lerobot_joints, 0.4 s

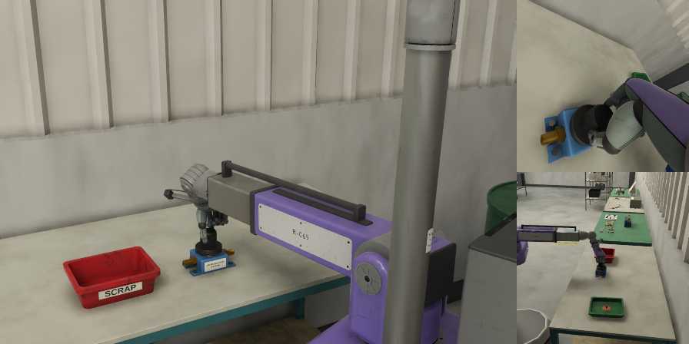R joints 8 88 152 -32 -69 62, 738 -176 95, -1 0 -100, 45 -89 0, 18, tips 15 20 122, 16 72 123, 7 33 78, -9 29 71, -16 30 60. Torso joints 665. Camera -368 817 759, 65 -70 -31, -73 -68 1
{"j1.pos": 7.6, "j2.pos": 88.4, "j3.pos": 152.0, "j4.pos": -32.3, "j5.pos": -69.4, "j6.pos": 62.2, "grip.pos": 19, "thumb_x.pos": 15.4, "thumb_y.pos": 19.6, "thumb_z.pos": 121.8, "index_x.pos": 15.5, "index_y.pos": 72.2, "index_z.pos": 122.9, "middle_x.pos": 6.8, "middle_y.pos": 32.8, "middle_z.pos": 78.0, "ring_x.pos": -8.6, "ring_y.pos": 29.3, "ring_z.pos": 70.5, "little_x.pos": -16.2, "little_y.pos": 30.0, "little_z.pos": 60.2, "t1.pos": 664.5}

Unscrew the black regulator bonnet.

{"j1.pos": 15.7, "j2.pos": 88.3, "j3.pos": 119.7, "j4.pos": 1.4, "j5.pos": -51.4, "j6.pos": -2.0, "grip.pos": 2, "thumb_x.pos": 18.2, "thumb_y.pos": 50.0, "thumb_z.pos": 111.7, "index_x.pos": 20.0, "index_y.pos": 39.0, "index_z.pos": 112.8, "middle_x.pos": 6.9, "middle_y.pos": 32.0, "middle_z.pos": 71.5, "ring_x.pos": -8.5, "ring_y.pos": 28.9, "ring_z.pos": 65.4, "little_x.pos": -16.5, "little_y.pos": 31.0, "little_z.pos": 58.1, "t1.pos": 664.5}
